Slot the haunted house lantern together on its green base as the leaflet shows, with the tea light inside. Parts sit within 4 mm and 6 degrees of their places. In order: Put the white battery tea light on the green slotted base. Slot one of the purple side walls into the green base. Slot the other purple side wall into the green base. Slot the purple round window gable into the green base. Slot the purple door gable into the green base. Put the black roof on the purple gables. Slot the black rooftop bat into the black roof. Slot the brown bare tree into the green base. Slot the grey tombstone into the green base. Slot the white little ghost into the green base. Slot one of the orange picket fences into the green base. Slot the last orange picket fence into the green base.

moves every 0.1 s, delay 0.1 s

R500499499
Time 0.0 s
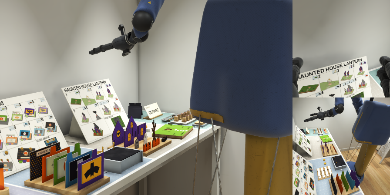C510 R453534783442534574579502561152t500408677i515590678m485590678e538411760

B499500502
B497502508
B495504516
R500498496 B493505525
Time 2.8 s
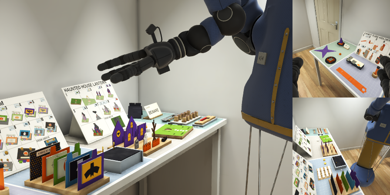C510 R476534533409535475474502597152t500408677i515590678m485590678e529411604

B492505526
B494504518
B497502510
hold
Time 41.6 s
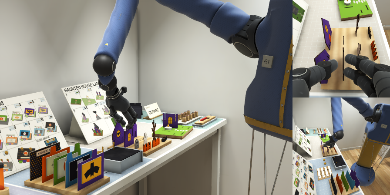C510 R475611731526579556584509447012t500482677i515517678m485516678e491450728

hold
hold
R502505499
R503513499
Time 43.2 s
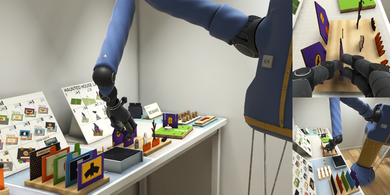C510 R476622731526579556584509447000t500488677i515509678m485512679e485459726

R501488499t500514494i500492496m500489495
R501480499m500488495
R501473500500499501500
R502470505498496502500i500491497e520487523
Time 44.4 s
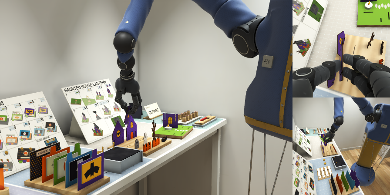C510 R478596743500587549594517470000t500490676i515510678m485511678e516429742

R509481525498488506500e538472507
R510481526499487505500e543480518
R513482530500486504500e548487526
R514483533501485503500
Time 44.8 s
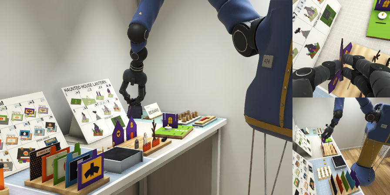C510 R481589755484588545596524487000t500490676i515510678m485511678e533416745

R517482536503484501500
R521482542506481499500
R526485546507478496500e554492519
R529489544508478493500e547494514
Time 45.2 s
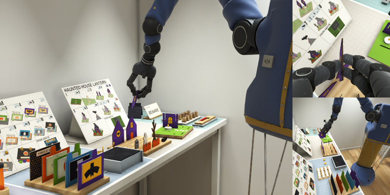C510 R489582772472585544596524515000t500490676i515510678m485511678e557411755

R531493541509478492500e534493505
R533499536509478492500e529496506
R534503532509478492500e531502513
R537510527508478492500e533509519
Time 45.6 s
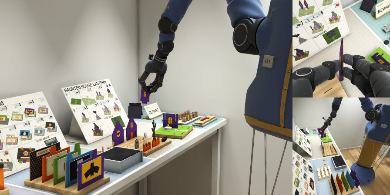C510 R501580789467583544588509547000t500490676i515510678m485511678e575407757

R538516522506478493500
R539522517505477494500
R538527512504477497500e537525530
R534533507503479501500e523529530
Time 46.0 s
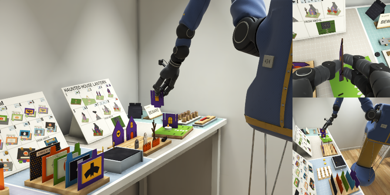C510 R517589798460583539567497574000t500490676i515510678m485511678e591411766

R530537504503480503500e520537534
R523541502503482504500e520547540
R515543500503486504500t500511495i500489495e515553541
R507537499502491503500
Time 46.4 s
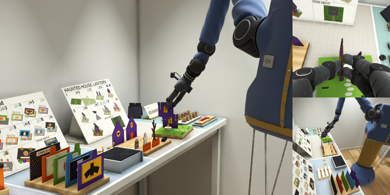C510 R528605799447579530545496589000t500490676i515510678m485511678e601426779

R502526498
R500512498
hold
R500499498
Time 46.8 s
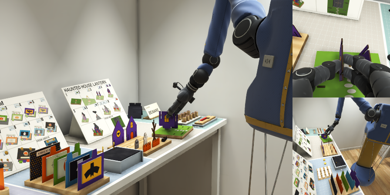C510 R529615799444578528540496592000t500490676i515510678m485511678e602439789

hold
hold
hold
hold
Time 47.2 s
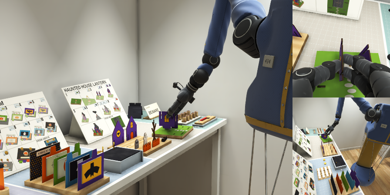C510 R529615799444578528540496592000t500490676i515510678m485511678e602439789

R499499498
hold
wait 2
R500499499
R499501499499500501500
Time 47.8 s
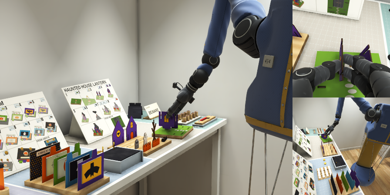C510 R528615799444578528540496592000t500490676i515510678m485511678e602439789

R499503498499501501500
R500505498500501501500
R500505498
R500503499
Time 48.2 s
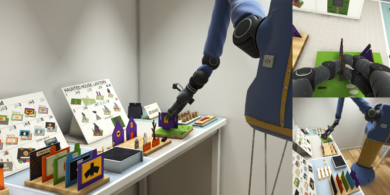C510 R528617799443578528541497591000t500490676i515510678m485511678e602441790

R500502499
R500501499
R500501499
R500501499
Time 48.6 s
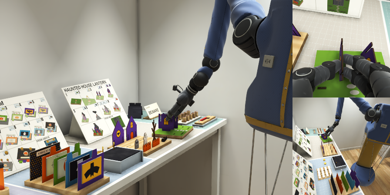C510 R528619799443578528541497591000t500490676i515510678m485511678e601443791

R500501499
R500502499
R500503499
R500504499
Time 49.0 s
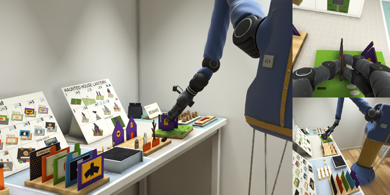C510 R528620799443577528541497591000t500490676i515510678m485511678e600444792

R500504499
hold
R500499499
R500499499
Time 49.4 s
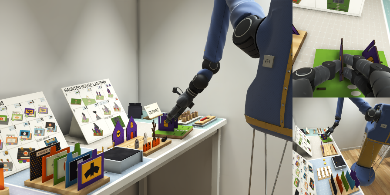C510 R528621799443577528541497591000t500490676i515510678m485511678e600446792

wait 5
R501499499t500505498i500495498m500495498
R501498499t500499500i500501500m500501500
Rt500498500i500502500m500502500
Rt500497500i500503500m500503500
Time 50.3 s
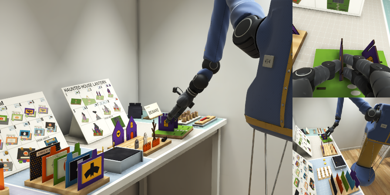C510 R528621799443578528541497591000t500489677i515511678m485511678e600446792

Rt500497500i500503500m500504500
Rt500494500i500505500m500505500
Ri500503500m500503500
Ri500502500
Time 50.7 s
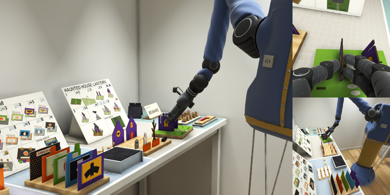C510 R528621799443578528541497591007t500485677i515515678m485516679e600446792

hold
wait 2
R500498499
R500492499
R500484499
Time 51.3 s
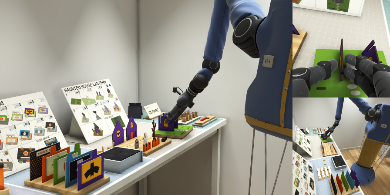C510 R528621799443578528541497591012t500482677i515516678m485517679e600446792

R497471497499502499500
R492459493498506497500
R483459486498510496500
R472469478498513495500
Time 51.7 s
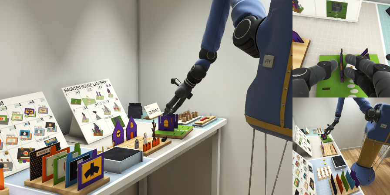C510 R526608797447579530546497589012t500482677i515516678m485517679e601434785

R464478474498514495500
R457483470498515497500
R453486466497516500500
R452490462496517503500
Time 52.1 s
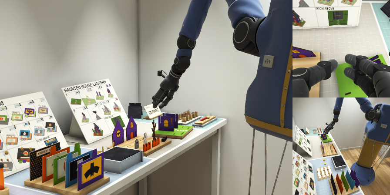C510 R510599786458583537564498577012t500482677i515516678m485517679e583421774

R452492461494517506500
R452493460492517509500
R452493460490517511500
R455493460489518511500
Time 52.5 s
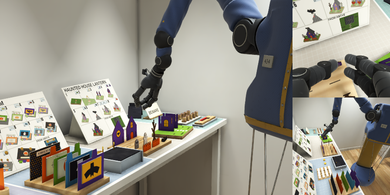C510 R489596770460583539581511558012t500482677i515516678m485517679e563423769

R458493462488519510500
R463492464488519509500
R468491467488520508500e476511496
R474491471489521505500e475507492
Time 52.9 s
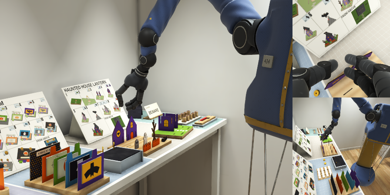C510 R472594754460584536590530530012t500482677i515516678m485517679e551428769

R479490473491521502500e473505489
R485490478494521497500e469503483
R490492482496521492500
R493494486499520488500e462508479
